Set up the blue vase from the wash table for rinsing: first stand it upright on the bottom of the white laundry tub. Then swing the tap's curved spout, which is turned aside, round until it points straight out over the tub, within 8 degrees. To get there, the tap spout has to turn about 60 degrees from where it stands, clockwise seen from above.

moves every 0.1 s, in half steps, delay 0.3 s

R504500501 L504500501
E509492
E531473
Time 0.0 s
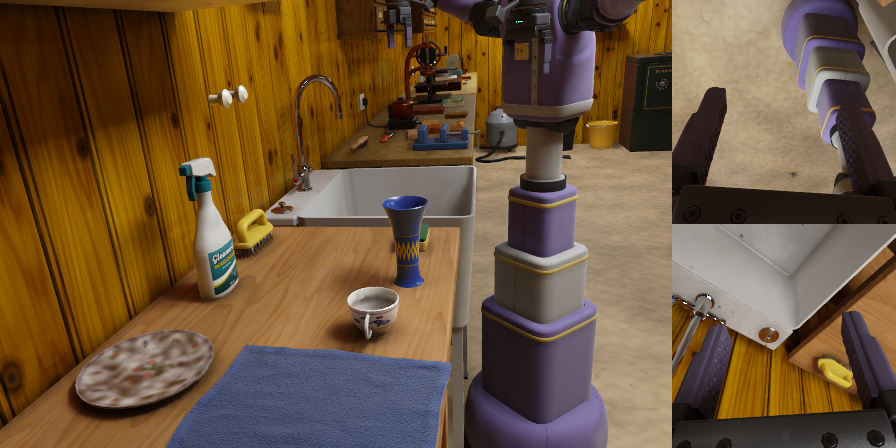C519 R546507643500600500551500414068e582470686 L589521506500600500449500586068e644482512

E553453
L502498500 E561446
E547458
hold
R504498502
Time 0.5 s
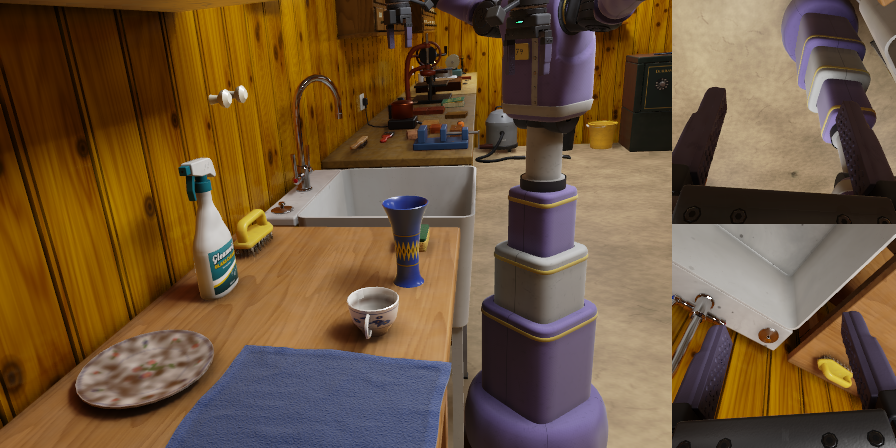C519 R547507643500600500551500414068e582470686 L589521506500600500449500586068e645482512

hold
hold
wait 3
R504502500 L504502502
R504510500e498506496 L504510502e494520500
R504518502e498516496 L504520500e492536497
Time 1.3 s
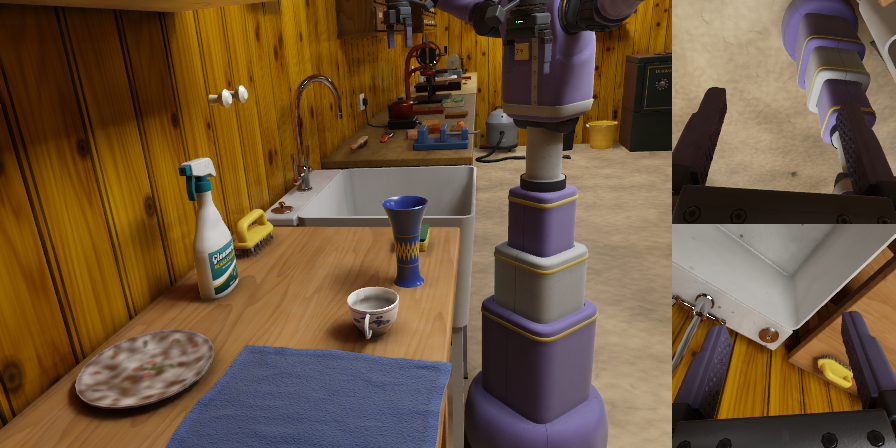C519 R547507644500600500551500414068e582470686 L589521506500600500449500586068e644482512

R504526502e498524496 L502526500e490544497
R504534502e496532496 L502534500e490550497
R504542500e496540498 L502542502e492554497
R504548500e494544498 L504548502e494556498
R504548502e496544498 L504550500e494556498
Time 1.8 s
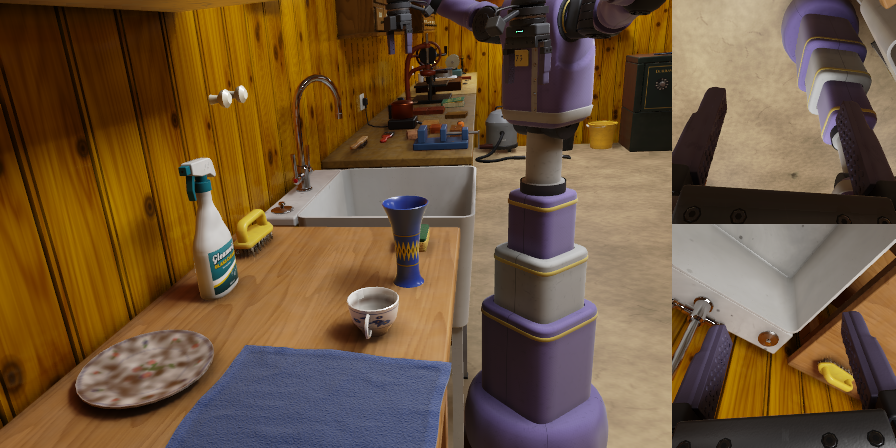C519 R547511643500600500551500414068e582474686 L589525506500600500449500586068e644489511

R504546502e496542498 L502546500e492554497
R504542502e496540498 L502540500e492548499
R504540502e496538498 L504540500e494546500
R504536502e496536496 L504538502e494546500
R504538502e496538496 L504538502e492546499
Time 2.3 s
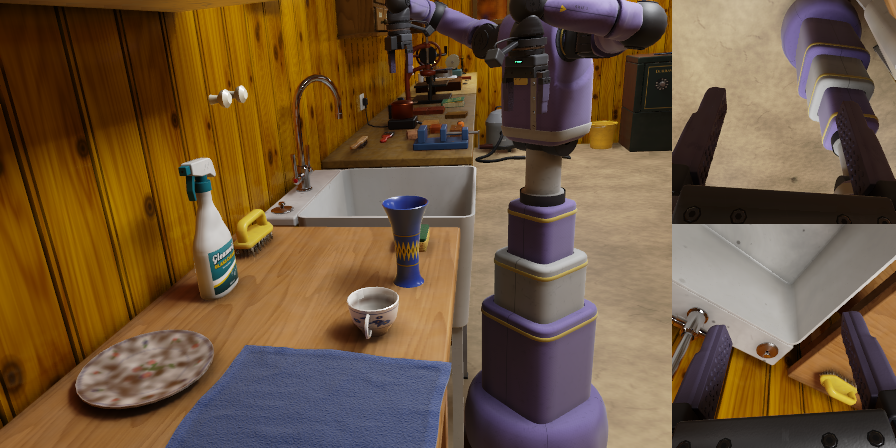C519 R547524643500600500551500414068e582487687 L589539506500600500449500586068e643504510

R504538502e496538496 L502538500e492548499
R504540500e494540496 L502540500e492548499
R504540500e494540496 L504538500e492546499
R502540502e494540498 L504540500e494548498
R504536502e496536498 L502536500e492544499
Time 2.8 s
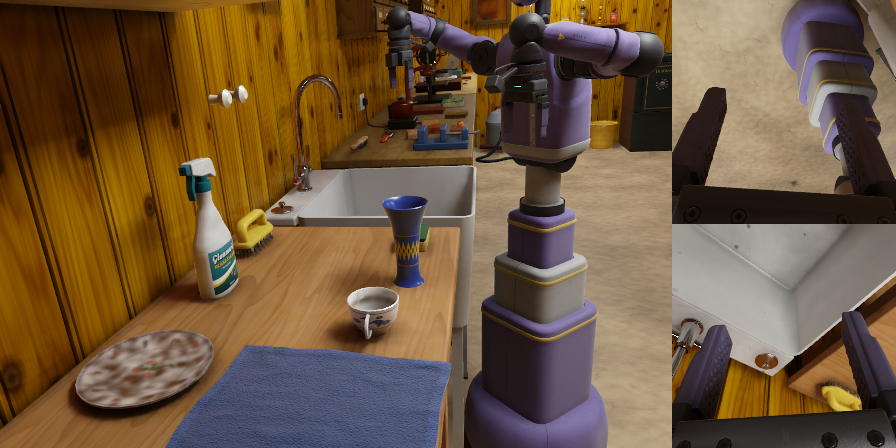C519 R546536643500600500551500414068e581498687 L589551506500600500449500586068e643517510

R504534502e496534496 L502534502e492540499
R504534502e496536496 L504536502e492542499
R504540502e494540498 L504540500e492546497
R504536502e494538498 L502536500e492542499
R504532502e496534496 L502532500e492538499
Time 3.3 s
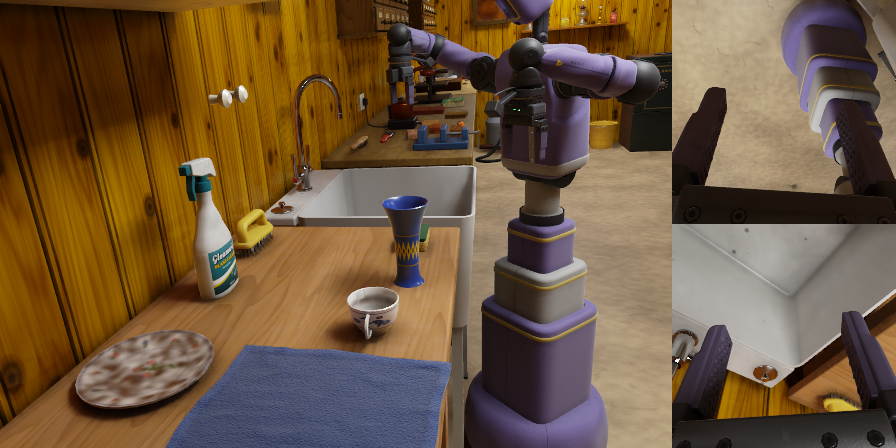C519 R546547643500600500551500414068e581510687 L589561506500600500449500586068e643529509

R504536502e496538496 L504536500e492544497
R504540502e494542496 L504540502e492548497
R504542502e494544498 L502542502e492550497
R504540502e494542498 L502540500e490548497
R504536502e496538498 L502536500e492544497
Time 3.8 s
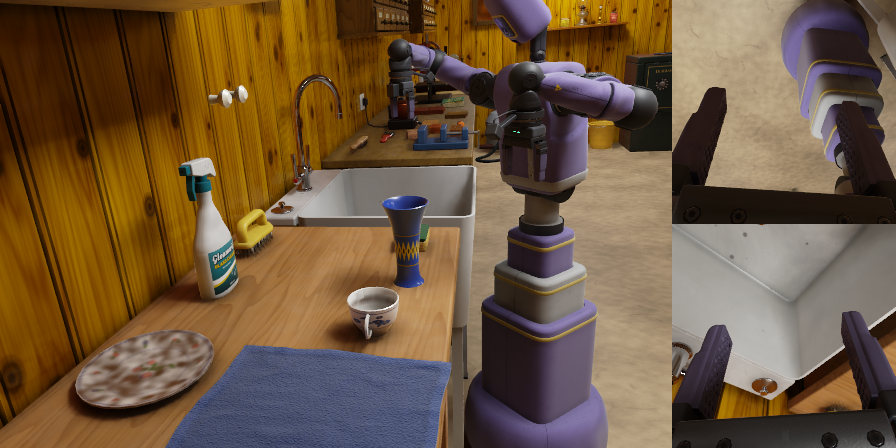C519 R546557643500600500551500414068e580521687 L589572506500600500449500586068e642541508

R504538502e494540498 L502536502e492544497
R504538502e494540498 L504536502e492544497
R504536502e496538498 L504534500e492544497
R506534502e496538498 L502534500e490546497
R506532502e496536496 L502532500e490544497
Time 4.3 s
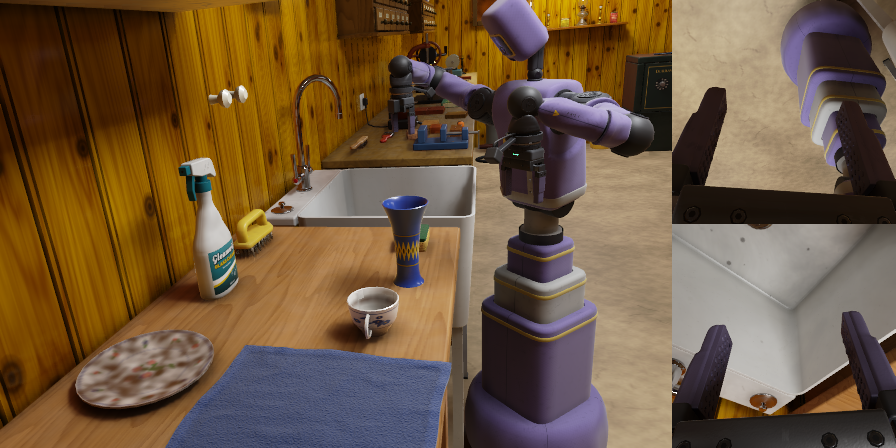C519 R546567643500600500551500414068e579534687 L589582506500600500449500586068e641554508

R504524502e498530496 L502524500e490538497
R504516502e498518496 L504514500e492526499
Re498508498 L504506502
hold
hold
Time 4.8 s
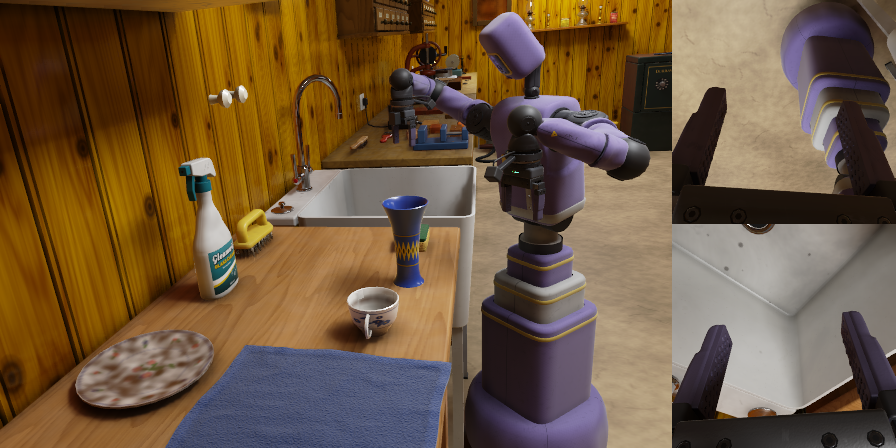C519 R546576643500600500551500414068e579544687 L589591506500600500449500586068e640566507

hold
R502502502500496502500 L498498498500498502500
R500502502498494504500e504492500 L490494495498496506497e494490500
R500500500496488506500e512486501 L481488492495494510500e492482501
R498500500495482508500e512490503 L473482488493490511494e488478501
R496500502495476512500 L463474483491486517500e482474503
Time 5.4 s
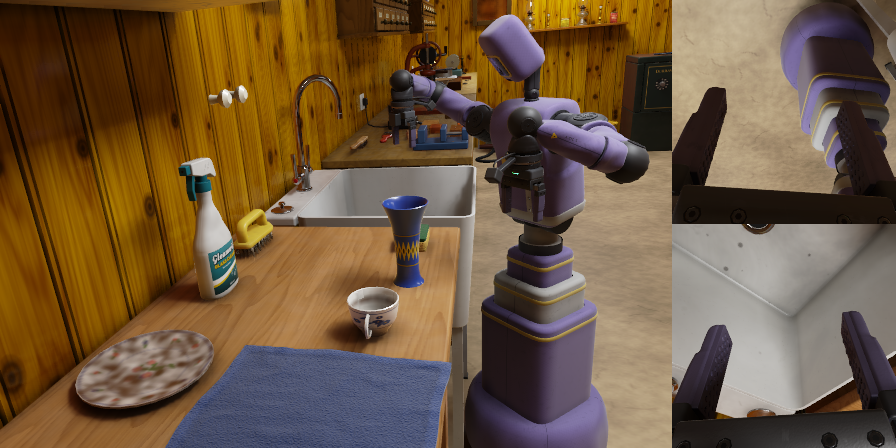C519 R547577643500600500551500414068e579546687 L589591506500600500449500586068e640567507

R494502502493472515500 L454468478488484521497e482476505
R494502500493470515500 L450466476486484523500
R492500499493468515500 L448464476486482525497
R492500499493468517500 L448464476488482525500
R494500500493468517500 L448464476488484525496
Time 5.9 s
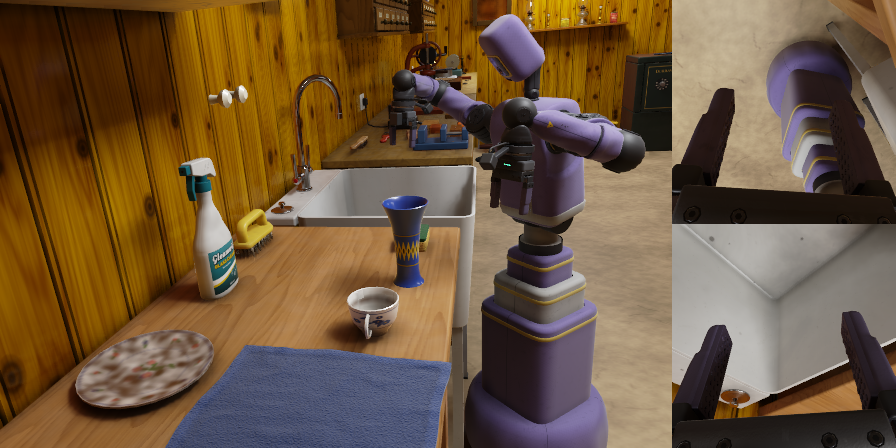C519 R545577643491599494566501425068e583546688 L579585502487599492440499580058e637561507

R494500500495468518500 L448464476486484525500
R494500500495468518500 L448462476488482525497
R494500500495468518500 L448462476488482525500
R494500498494470520500 L448462476488484527497
R494500498494470520500 L450462476488484527500
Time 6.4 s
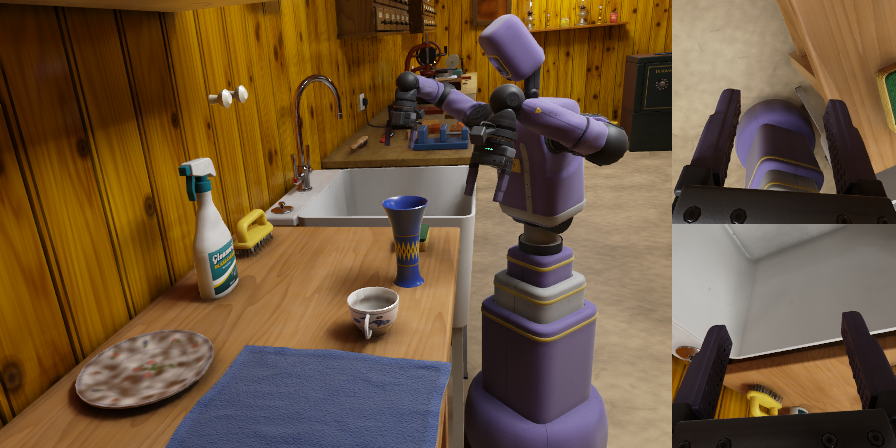C519 R542577643479596483585510449068e588548691 L564576495468592477429493570051e630557509

R494498500494470520500 L450462474488484527496
R494498498494470520500 L450462476488486525500
R494498498495472518500 L454464478488486525497
R496498498497476516500 L461470481490488521500
R498498500497482514500 L471476484493490517497
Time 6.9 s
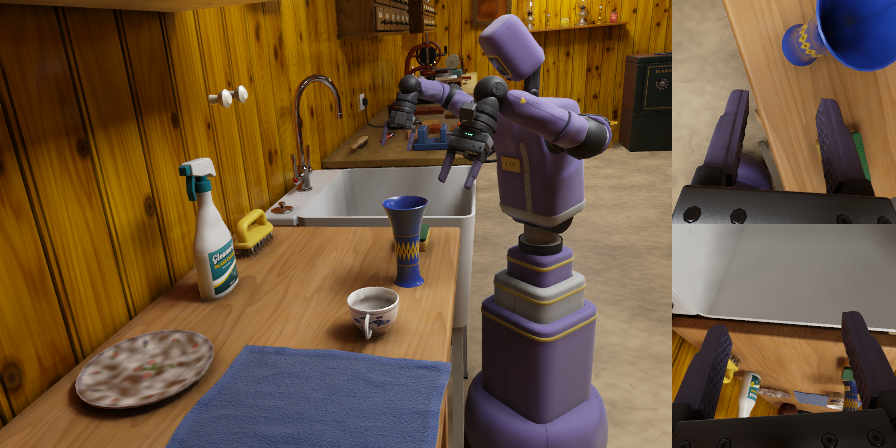C519 R539577642469590470594524475068e594550693 L549566488453579462422482560041e621554513

R500498500497488510500 L481482488495494514500
R500500498500494506500 L491490493495496508500
L496496498498498504500
R502498500500498500500
R504498500
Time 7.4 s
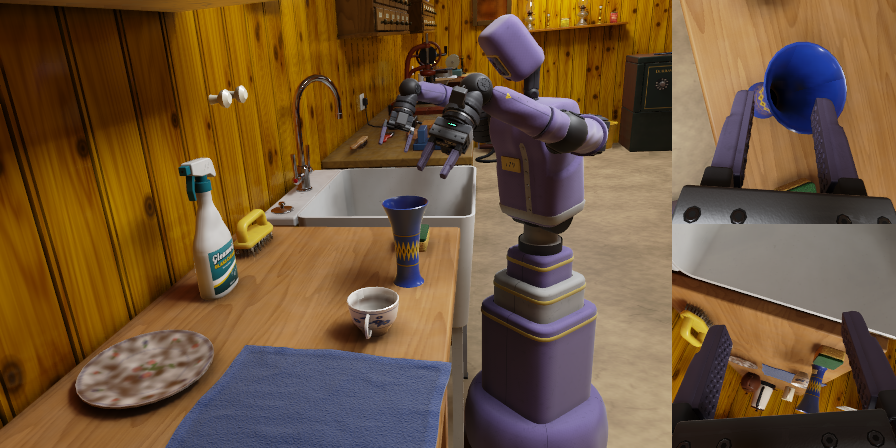C519 R538577642464584459593536493068e598552695 L539558483445567451420473553035e614552518

hold
hold
hold
R504498500 L508500501
R506498500
hold
